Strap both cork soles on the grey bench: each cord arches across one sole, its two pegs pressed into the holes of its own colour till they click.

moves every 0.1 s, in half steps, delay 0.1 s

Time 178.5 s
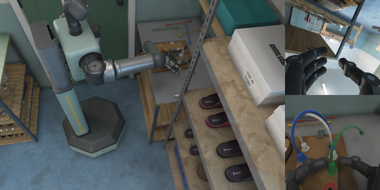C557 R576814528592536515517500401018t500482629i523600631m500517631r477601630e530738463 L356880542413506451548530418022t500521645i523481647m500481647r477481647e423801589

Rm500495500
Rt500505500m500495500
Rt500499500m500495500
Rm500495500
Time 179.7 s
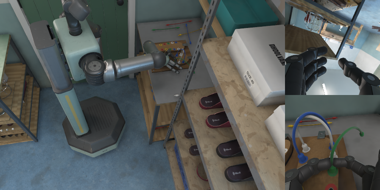C557 R576813528592535516517500401000t500490626i523591639m500507628r477592637e530738463 L356880542413506451548530418022t500521645i523481647m500481647r477481647e423801589

Rt500521484i500495503r500493504
Ri500497502m500468471r500493504
Rt500522484r500493504
R498504496i500498501r500493504
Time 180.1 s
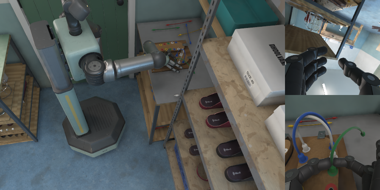C557 R576813528592535516517500401000t500490626i523588641m500507628r477584642e530738463 L356880542413506451548530418022t500521645i523481647m500481647r477481647e423801589

R498506496
R498512496i500499500r500496502
R498518496i500498501r500497501
R498524496i500497501
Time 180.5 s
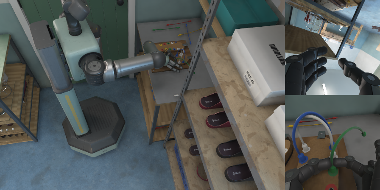C557 R576814528592535516517500401000t500490626i523585642m500507628r477579645e530738463 L356880542413506451548530418022t500521645i523481647m500481647r477481647e423801589

R500526496i500496502
R498528496
Ri500496502m500467471
R498528494
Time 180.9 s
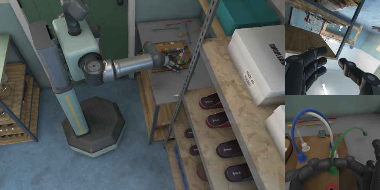C557 R576815528593535516517500401000t500490626i523581644m500507628r477577645e530738464 L356880542413507451548530418022t500521645i523481647m500481647r477481647e423801589

hold
hold
hold
hold
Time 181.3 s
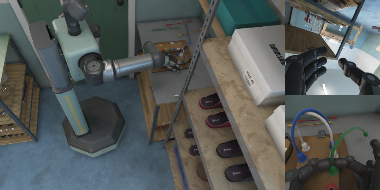C557 R576815529592535516517500401000t500490626i523579645m500507628r477577645e530738464 L356880542413507451548530418022t500521645i523481647m500481647r477481647e423801589

R496514494t500519487i500501499m500470475r500503499
R496504494t500509495i500511494m500483489r500512494
R498502496t500497501i500518489m500501500r500519489
R496498496500500502500t500497503i500518488m500504503r500518488
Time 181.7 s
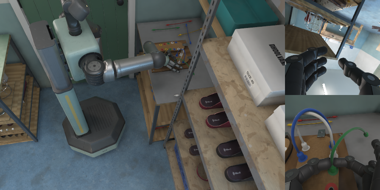C557 R576815528592536516517500401001t500489627i523587640m500508628r477587641e530738463 L357880542413506451548530418022t500521645i523481647m500481647r477481647e423801589

R490480494500502510500t500494503i500513491m500509503r500513491
R482456493499504520500t500491502i500509493m500512502r500509492
R476434491500506540500m500509501e509422468
R473424487502508558500t500495500m500504500e506384454
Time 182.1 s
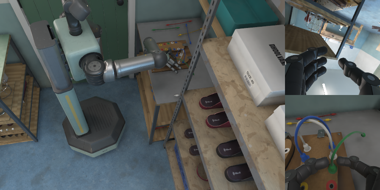C557 R573809528587547514515501401016t500483629i523601630m500517631r477601631e531735461 L357880542413506451548530418022t500521645i523481647m500481647r477481647e423801590

R473418485503512568500t500499500i500501499r500504496e496374452
R475424487503512570500m500499500r500504496e488390459
R480434491501512562500r500504496e481408473
R486448493502510550500r500504496e480432491
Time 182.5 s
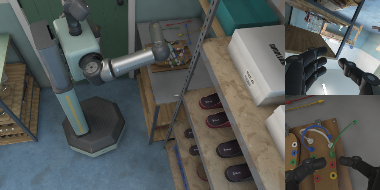C557 R568794525557582508504507400021t500480629i523602630m500519631r477599632e530710451 L356880542413506451548530418022t500521645i523481647m500481647r477481647e423801590

R492460496500506536500r500504496e482452499
R494472498499504524500r500504496e486470505
R496486498499502512500e492484508
hold
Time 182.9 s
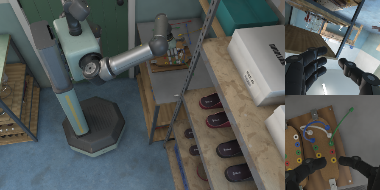C557 R566787524536593506498507400020t500480629i523601630m500518631r477599633e526697450 L356880542413506451548530418022t500521645i523481647m500481647r477481647e423801590

hold
Rr500504496
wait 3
R500500496r500504496
hold
hold
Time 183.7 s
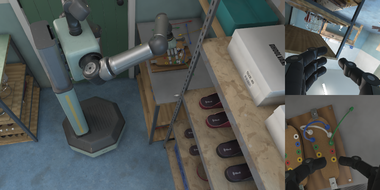C557 R566787524536593506498507400020t500480629i523601630m500518631r477598633e526697450 L356880542413506451548530418022t500521645i523481647m500481647r477481647e423801589

hold
Rt500498502m500502502r500504496
Rt500486512m500513511
Rt500469517m500534517
Rt500455515m500544514r500505496
Rt500458507m500539506
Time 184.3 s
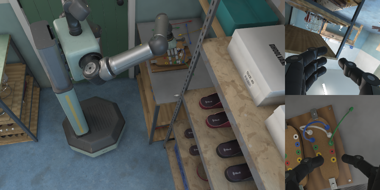C557 R566787524536593506498507400043t500470639i523601630m500530641r477598633e526697450 L356880542413506451548530418022t500521645i523481647m500481647r477481647e423801589

Rt500468500m500528499r500503498
Rt500482497r500503497
hold
hold
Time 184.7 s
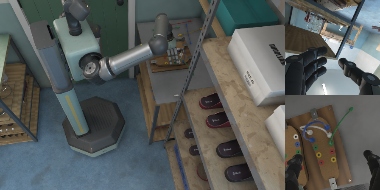C557 R566787524536593506498507400126t500426646i523601630m500573647r477601631e526697450 L356880542413506451548530418022t500521645i523481647m500481647r477481647e423801589

B500500505
B500500518
B500500536
B500500551
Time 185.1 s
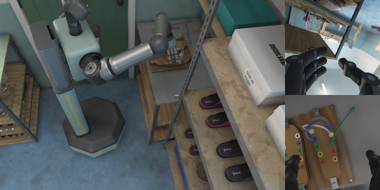C557 R565787529536593507501507400126t500425645i523601630m500574647r477602629e528697457 L354880540415506448551530419022t500521645i523481647m500481647r477481647e417801590

B500501560
B499501560
B499500551
B500500537
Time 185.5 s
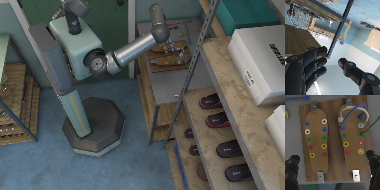C557 R553787556534593513519507402126t500424645i523601630m500574647r477603629e530697478 L344880530425506434564530429022t500521645i523481647m500481647r477481647e398801590

B500500520
hold
hold
hold
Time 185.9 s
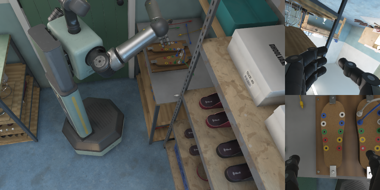C557 R549787563533593515524507403126t500424645i523601630m500574647r477603629e530697482 L342880527429506430568530433022t500521645i523481647m500481647r477481647e394801590

hold
R504496492504512502500t500501500m500499500
R511496484510526504500t500505500m500495500
R521494475516542507500t500508500m500492500e509498480
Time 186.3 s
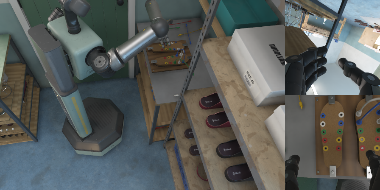C557 R550787562533593515517509402126t500425645i523601630m500574647r477603629e531698480 L342880527428506430568530433022t500521645i523481647m500481647r477481647e394801590

R527494467520554509500t500510500m500490500e507490474
R530492465522560511500t500511500m500490500
R532492463522562511500t500509500m500489500
R532494461520560511500t500508500m500489500
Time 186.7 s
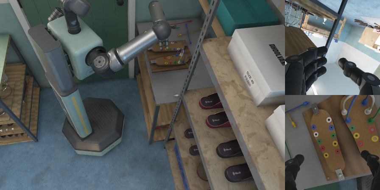C557 R556785556533593515476523406108t500436645i523601630m500562647r477603629e533698473 L342880527428506430568530433022t500521645i523481647m500481647r477481647e394801590

R532494461520560511500t500506500m500489500e507494470
R532494461520562509500t500506500m500489500e505492470
R534490461522564509500t500506500m500489500e511504468
R534494461522562511500t500507500m500489500e515514467
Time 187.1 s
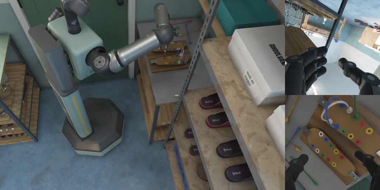C557 R563784548533594514435533431088t500443645i523601630m500549647r477603629e536698466 L342880527428506430568530433022t500521645i523481647m500481647r477481647e394801590

R536496459520562511500t500508500m500489500e511510468
R534496461520560511500t500509500m500488500e505498474
R534494463520562509500t500509500m500488500e503496474
R532496463518562509500t500509500m500488500
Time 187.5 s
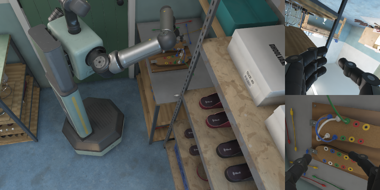C557 R571784540531594513410534473067t500451646i523601630m500536647r477603629e538698458 L342880527428506430568530433022t500521645i523481647m500481647r477481647e394801590

R532500459518562511500t500509500m500489500
R534500461520560511500t500509499m500494499
R534500461520562509500t500509499m500495499e505506478
R532500461518562509500t500510500m500498500e501496484
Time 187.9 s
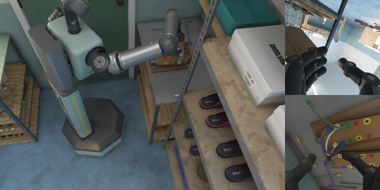C557 R579784532530595512406527522047t500460645i523601630m500525647r477603629e539701452 L342880527428506430568530433022t500521645i523481647m500481647r477481647e394801590

R532500463518562509500t500511500e503504484
R532504463516562509500t500505500
R532506461516564511500t500511497i500499500m500482494r500498502
R532506461516564509500t500501500i500501499m500499500r500501500
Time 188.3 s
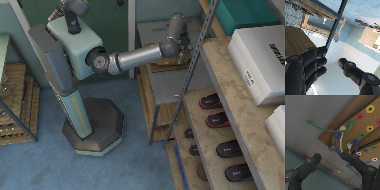C557 R586785524529595510426516565036t500470645i523601630m500523647r477603629e540703448 L342880527428506430568530433022t500521645i523481647m500481647r477481647e394801590

R532506463516564509500t500504500e505514488
R532508463516564509500t500502501i500503498e500500496
R532508465514562509500i500504496m500505501e500502498
R530510465512564509500i500502498e504512502
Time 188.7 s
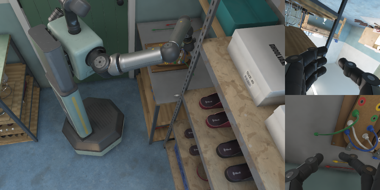C557 R592786517527596508459504591030t500473645i523600631m500521646r477602630e541704446 L342880527428506430568530433022t500521645i523481647m500481647r477481647e394801590

R530516463512564509500e508520504
R530518463510564508500e506520508
R528520463508564508500e503514516
R527524467508562508500e503510522
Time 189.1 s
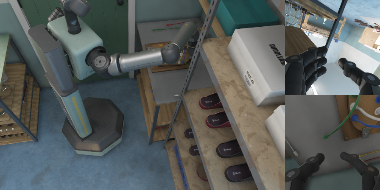C557 R600790508523597503514494599030t500475645i523602629m500523647r477602630e542708446 L342880527428506430568530433022t500521645i523481647m500481647r477481647e394801590

R527530471506558506500
R523540473502548506500
R519544479502534504500
R513538489502520502500
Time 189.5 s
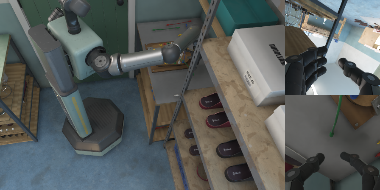C557 R606798501518598498551493585030t500475645i523602629m500523647r477602630e543713451 L342880527428506430568530433022t500521645i523481647m500481647r477481647e394801590

R506526494500508500500
R500512498
R498502500
hold
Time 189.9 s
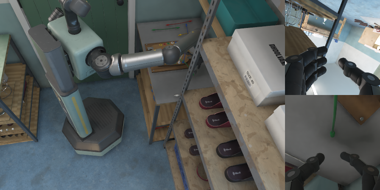C557 R608804500517598497556493582030t500475645i523602629m500523647r477602630e544716452 L342880527428506430568530433022t500521645i523481647m500481647r477481647e394801590

hold
hold
hold
R496496502
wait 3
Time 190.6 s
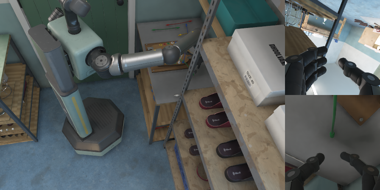C557 R607803501517598497556493582030t500475645i523602629m500523647r477602630e544716452 L342880527428506430568530433022t500521645i523481647m500481647r477481647e394801590

R486516509498502496500
R475534519494502492500
R473540523494502490500
R477532521494502492500
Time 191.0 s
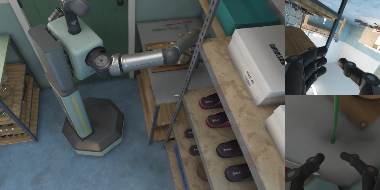C557 R604809504522597494557492582030t500475645i523602629m500523647r477602630e544718453 L342880527428506430568530433022t500521645i523481647m500481647r477481647e394801590

R486518509
hold
R498498498
hold
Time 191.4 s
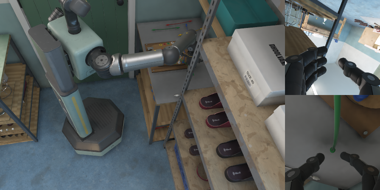C557 R602812506523597492557493582030t500475645i523602629m500523647r477602630e544719454 L342880527428506430568530433022t500521645i523481647m500481647r477481647e394801590

R498500500
R500508498
R502518498500498498500t500501500m500498500r500501499
R504524496t500503500m500495499
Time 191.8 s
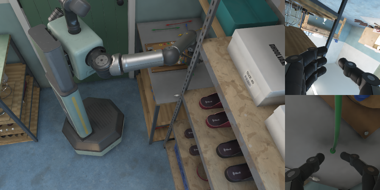C557 R602814506524597493557492582030t500475645i523602629m500523647r477602630e544720454 L342880527428506430568530433022t500521645i523481647m500481647r477481647e394801590

R504524496t500509497i500496504m500486495r500498501e500508510
R502518498t500502500i500501500m500498500r500501499
R500508500t500505499i500499500m500494499
Rt500511497i500499501m500485495r500501499
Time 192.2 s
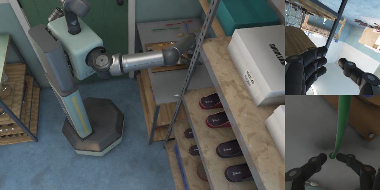C557 R603819505524597493556492582019t500480644i523601630m500516645r477599632e544722455 L342880527428506430568530433022t500521645i523481647m500481647r477481647e394801590

Rt500499501i500501499m500501501r500503497
Rt500498501m500504502r500503497
Rt500502500m500498500
Rt500514495i500499500m500479491r500501499
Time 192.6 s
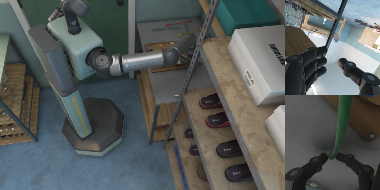C557 R603819505524597493556492582015t500481644i523600632m500514646r477598633e544722455 L342880527428506430568530433022t500521645i523481647m500481647r477481647e394801590

Rt500524489i500496503m500466480r500498502
Rt500501500i500503497m500501501r500504496
Rt500510496i500503497m500487494r500503497
Rt500519491i500502498m500474485r500500499
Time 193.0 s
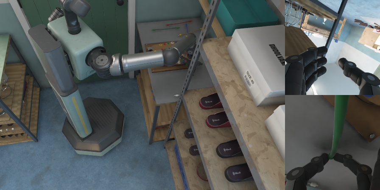C557 R603819505524597493556492582008t500484644i523596634m500510645r477599632e544722455 L342880527428506430568530433022t500521645i523481647m500481647r477481647e394801590

Rt500524488i500498502m500466478r500494505
Rt500524487i500496503m500466478
Ri500497502r500494505
Ri500496502r500493505
